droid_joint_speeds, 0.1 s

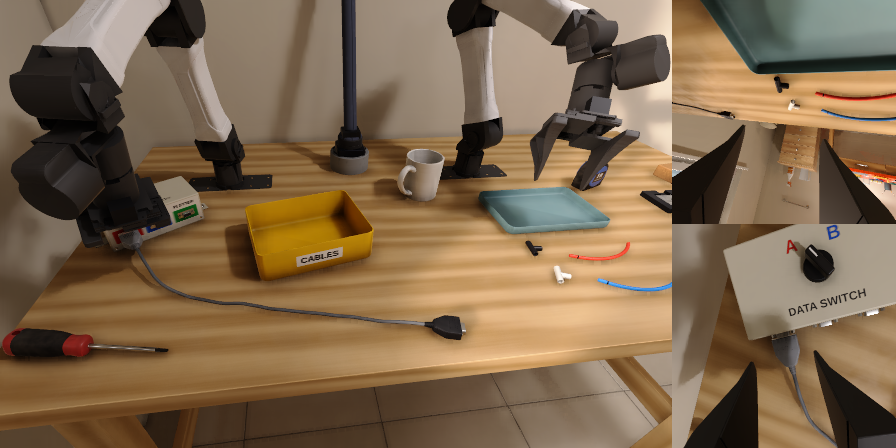R joints -14 18 98 76 104 -41, 308 -431 82, -24 -19 -95, -49 87 -5, 58. L joints -25 -24 131 45 56 -40, 313 338 114, 59 -35 -73, 43 90 -7, 75. Camera 809 -144 407, -80 11 -59, 13 99 2

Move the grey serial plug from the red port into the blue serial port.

[0.01, 0.01, 0.00, -0.03, 0.04, -0.13, 0.22, 0.00, 0.00, 0.00, 0.00, 0.00, 0.00, 0.00]
